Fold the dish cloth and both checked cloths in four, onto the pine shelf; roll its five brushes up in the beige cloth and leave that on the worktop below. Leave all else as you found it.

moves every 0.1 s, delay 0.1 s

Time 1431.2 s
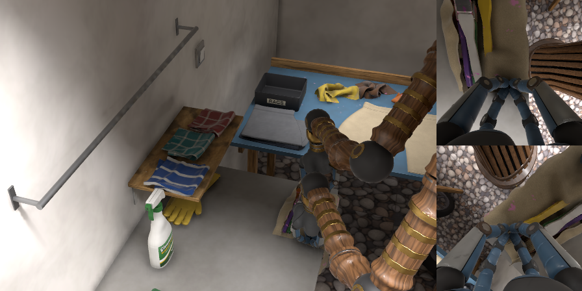C536 R587818613511599488404513523008t500486679i514500679m500514679r486500679e598715524 L573821560508597523593484533008t500514679i514500679m500487679r486500679e587746442

R503500506m499502501
R504500506
R504500506m499501501 Lm500501500
R503500506m500499500
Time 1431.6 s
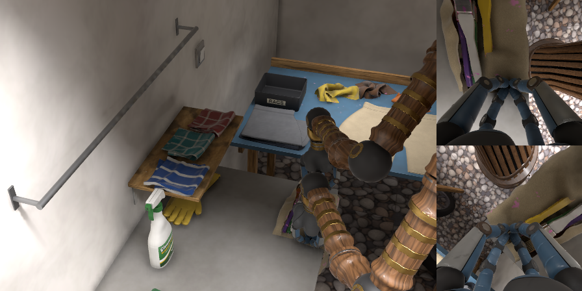C536 R588818615511599488404513523010t500486679i514500679m499515679r486500679e597716526 L573821560508597523593484533009t500514679i514500679m500486679r486500679e587746442

R503500505
R503500505
R503500505
R503500504
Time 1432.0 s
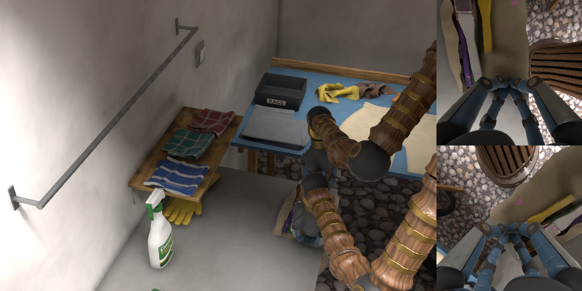C536 R589818617511599488404513523009t500486679i514500679m499514679r486500679e597717527 L573821560508597523593484533008t500514679i514500679m500486679r486500679e587746442

hold
R501499501m501500500
hold
hold
hold
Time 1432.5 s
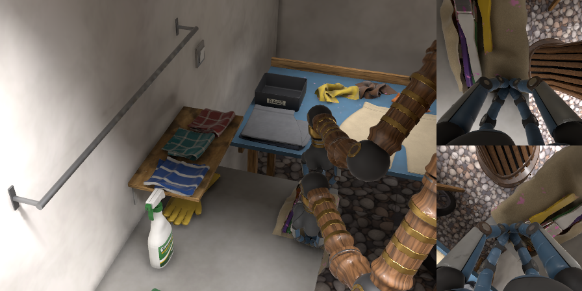C536 R590818618511599488404513523009t500486679i514500679m500514679r486500679e597718528 L573821560508597523593484533008t500514679i514500679m500486679r486500679e587746442

R500496497 Lr495500502
R499492493
R497493489501500498500
R496497487501500496500 Lr496500503
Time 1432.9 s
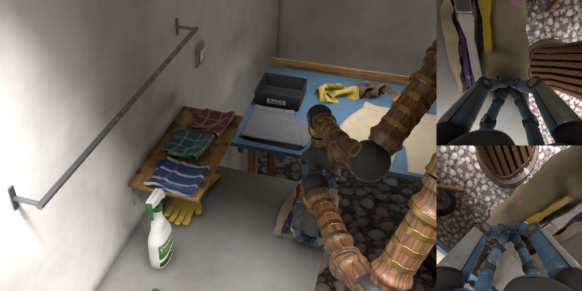C536 R589816616511599489404513523009t500486679i514500679m500514679r486500679e597717527 L573821561508597523593484533008t500514679i514500679m500486679r486500679e587746442

R494499483500500496500e499491490
R492500481500500497500e499490489
R493500483500500497500e500492490
R494500486500499497500e501494492
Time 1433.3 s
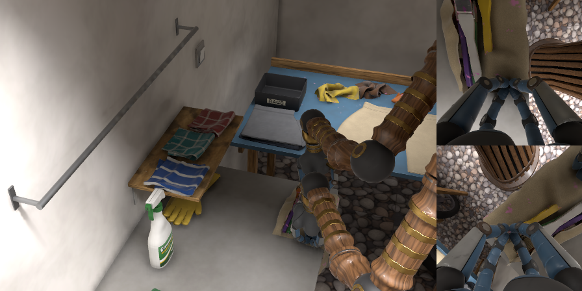C536 R586816609516598489405518523009t500486679i514500679m500514679r486500679e597713521 L573821560508597523593484533008t500514679i514500679m500486679r487500679e587746442

R496500492
Lr495500502
hold
R502499501
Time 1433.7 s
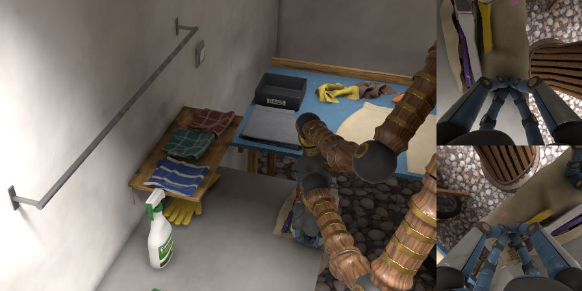C536 R584816605519598490405521522009t500486679i514500679m500514679r486500679e598711519 L573821560508597523593484533008t500514679i514500679m500486679r487500679e587746442

hold
R501501500 Lr495500502
R501503500
R501504500
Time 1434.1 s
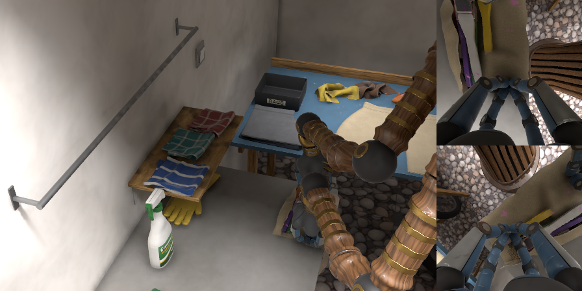C536 R584816606518598489405520522009t500486679i514500679m500514679r486500679e598711519 L573821560508597523593484533008t500514679i514500679m500486679r486500679e587746442

R501504501
R500504501
R500503500 Lr495500503
R501502500
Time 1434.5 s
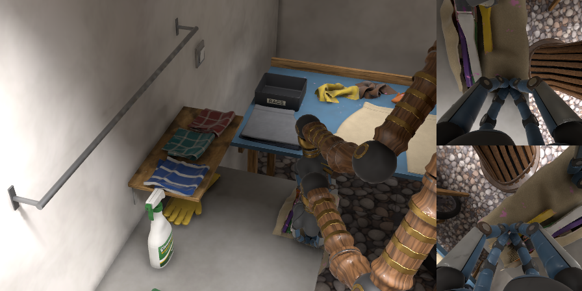C536 R584818606519598489405521523008t500486679i514500679m500513678r486500679e598712520 L573821560508597523593484533008t500514679i514500679m500486679r486500679e587746442

hold
R501501500m500502501
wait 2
R501501501m500503501
R502501503m500503502
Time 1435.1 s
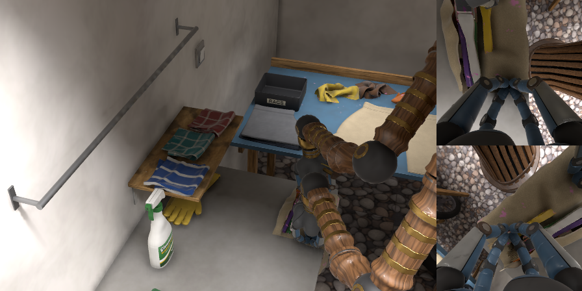C536 R584818606518598490405520523007t500486679i514500679m500512678r486500679e598712520 L573821560508597523593484533008t500514679i514500679m500486679r486500679e587746442

R503501504r500500501
R503501505m499504502r500500501
R503501506
R504501506
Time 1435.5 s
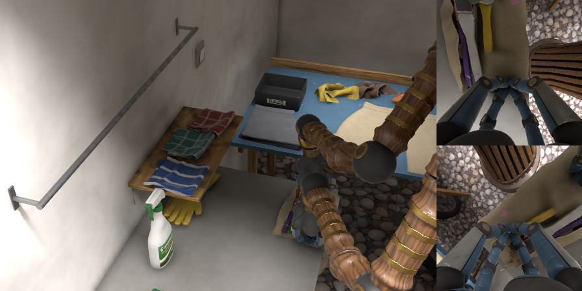C536 R584818606518598489405520522007t500486679i514500679m501512678r487500679e598713520 L573821560508597523593484533008t500514679i514500679m500486679r486500679e587746442

R504501506
R504501507m498505503
R505501507r498500501 Lr494499503
R505501507
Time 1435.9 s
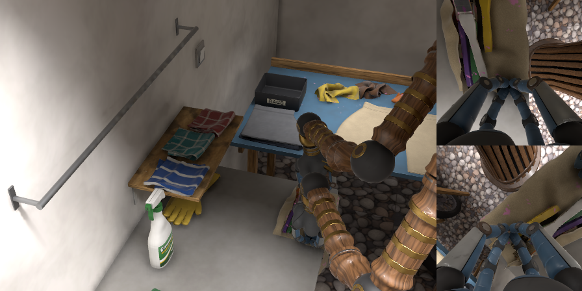C536 R585818609518598489405520523007t500486679i514500679m501513678r487500679e598714522 L573821560508597523593484533008t500514679i514500679m500486679r487500679e587746442

R504501507m497505503
R504502506
R504502506
R503502505
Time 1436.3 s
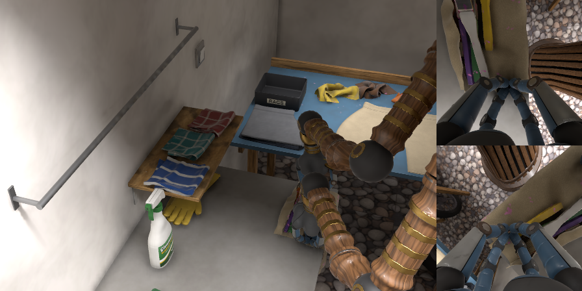C536 R587818612518598489405520522007t500486679i514500679m500512678r486500679e597715524 L573821560508597523593484533008t500514679i514500679m500486679r486500679e587746442

R502501504m499505502r500500499
R502501504r501500499 Lr494500503
hold
hold
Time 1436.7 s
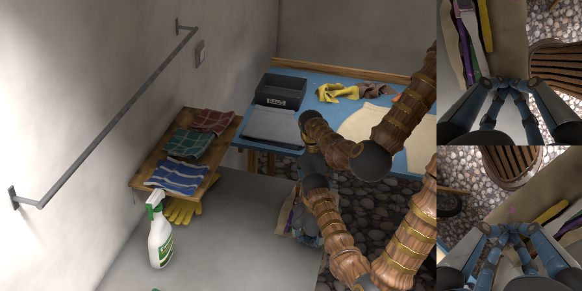C536 R587818613518598489405520523008t500486679i514500679m499513679r486500679e597716525 L573821560508597523593484533008t500514679i514500679m500486679r486500679e587746442

Rm500505502
R502500500
hold
hold
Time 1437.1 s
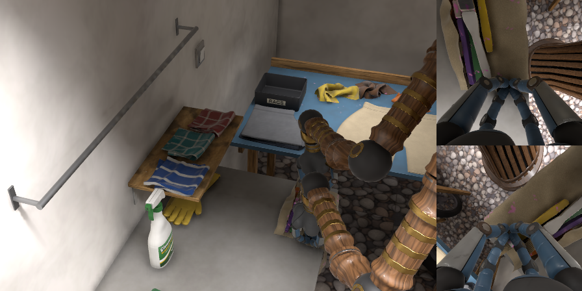C536 R587818614518598489405520523009t500486679i514500679m499514679r486500679e597716525 L573821560508597523593484533008t500514679i514500679m500486679r486500679e587746442

Rm501504502
hold
R501498501m501503502 L501498500
R502490501500497502500 L501489499
R502484502499494504500 L500480499
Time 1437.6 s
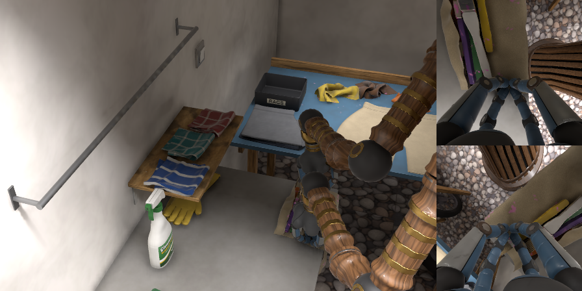C536 R588817614518598490405520522011t500486679i514500679m500517680r486500679e597716525 L573820560508597523593484533008t500514679i514500679m500486679r483500681e586746442

R503484504499493505500m500498499 L500477497500501501500r502500498
R505489507499491506500m500497498 L500479497500503501500r505500497
R505494509499489506500m500496498 L498481496499505501500
R505498512499487505500e505510507 L495482496499507502500
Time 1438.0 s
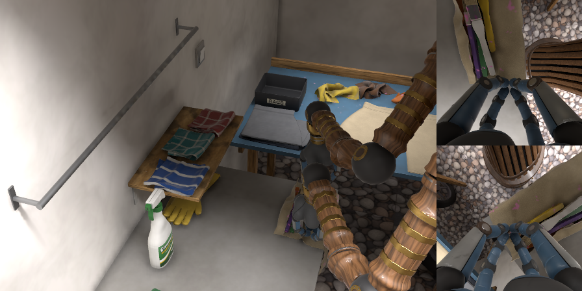C536 R588811616511599490401512509010t500486679i514500679m500516680r486500679e599716524 L572811559508597523594485530008t500514679i514500679m500486679r484500679e585745441

R505499515499486505500 L492484496500508502500
R505499518499486505500 L490485495500508502500
R506499520499486505500 L487486494499508502500
R507500522499486506500 L485488494499508502500
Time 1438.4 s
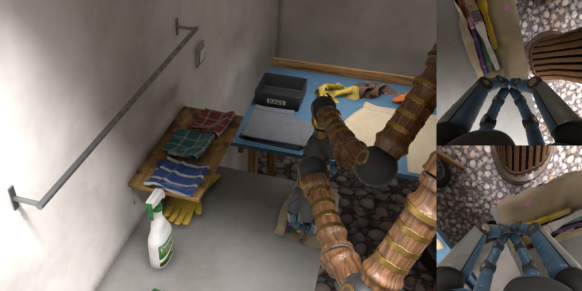C536 R590811623506599491401505487008t500486679i514500679m500514679r486500679e603722527 L568804557507597521598489519008t500514679i514500679m500486679r486500679e579742439

R507500524499487506500 L484490494500508502500
R507500524499488505500 L483493494500507501500
R506500524500489505500 L483495494500506501500
R506500523500490504500 L484496494500506502500
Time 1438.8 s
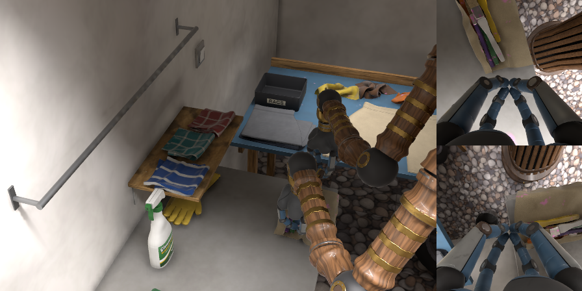C536 R592811633500600490405497468008t500486679i514500679m500514679r486500679e607730536 L560800554507598520599491508008t500514679i514500679m500486679r486500679e573739438

R505499519500492504500 L486498495500505502500
R504499515500494503500 L490499496500503501500
R503500508 L494499497
R502500502500499501500
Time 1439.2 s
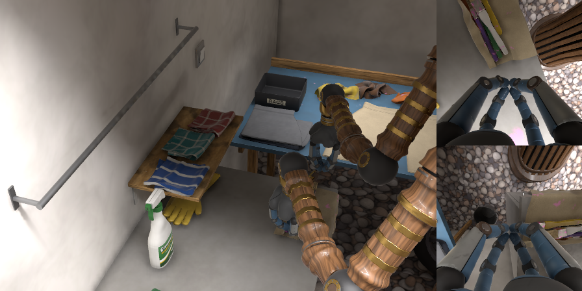C536 R594811641497599490410493457008t500486679i514500679m500514679r486500679e610736545 L554799552507598520600493501008t500514679i514500679m500486679r486500679e569736436

hold
L502500500
hold
hold
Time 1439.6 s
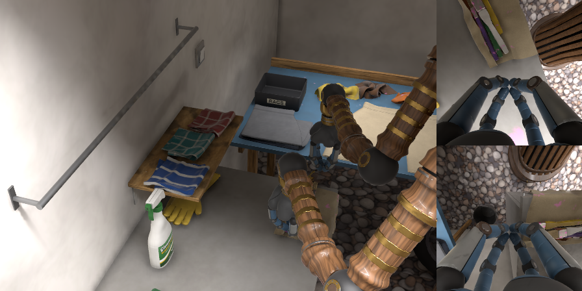C536 R594811641497599490410493457008t500486679i514500679m500514679r486500679e610736545 L554799552507598520600493501008t500514679i514500679m500486679r486500679e569736436

R499504500501500500500
R496511499503500499500e498498496
R494515499503500499500
R494515498504500499500
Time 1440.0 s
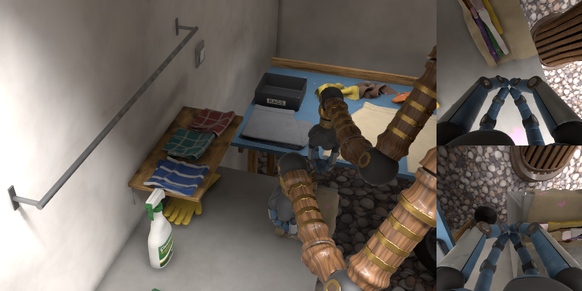C536 R592814641497600492410494457008t500486679i514500679m500514679r486500679e610736544 L554799552507598520600493501008t500514679i514500679m500486679r486500679e569736436

R495514499504500499500
R495514498504500499500
R497510499
hold
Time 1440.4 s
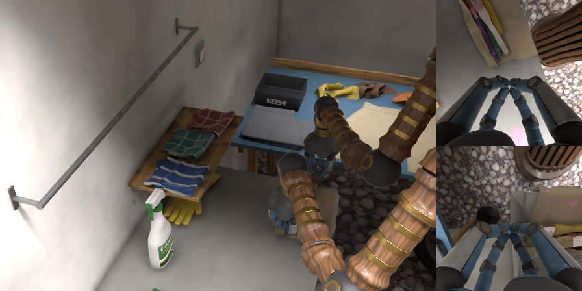C536 R590820641499600497410498457008t500486679i514500679m500514679r486500679e611735542 L554799552507598520600493501008t500514679i514500679m500486679r486500679e569736436

hold
R501500500
R500500499
R500500497
R500500495
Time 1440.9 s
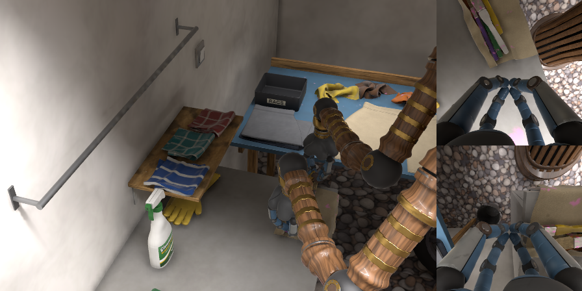C536 R589821640499600498410498457008t500486679i514500679m500514679r486500679e612735541 L554799552507598520600493501008t500514679i514500679m500486679r486500679e569736436

R500500495
R499499495
R499499495
R500500495
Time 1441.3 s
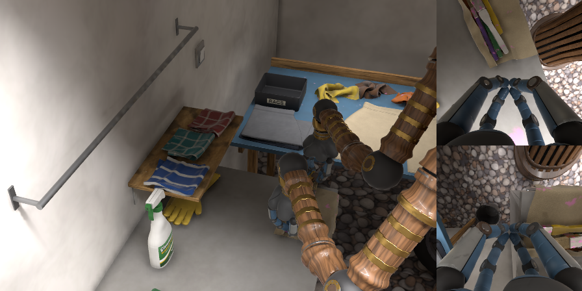C536 R588821638499600498410498457008t500486679i514500679m500514679r486500679e612735540 L554799552507598520600493501008t500514679i514500679m500486679r486500679e569736436

R500500494
R499500494
R499500495
R500499495
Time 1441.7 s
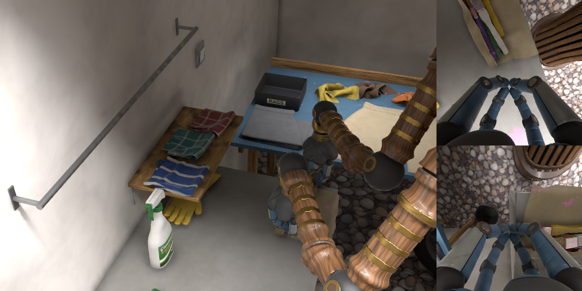C536 R588821635499600498410498457008t500486679i513500679m500514679r486500679e612734537 L554799552507598520600493501008t500514679i514500679m500486679r486500679e569736436

R500499495
R500500495
R500500495i501500501
R500499494
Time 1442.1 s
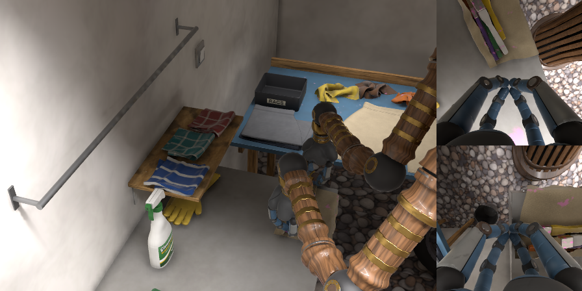C536 R587821633499600498410498457008t500486679i513500679m500514679r486500679e612733535 L554799552507598520600493501008t500514679i514500679m500486679r486500679e569736436

R500500494
R500500495
R500500495
Ri501501500
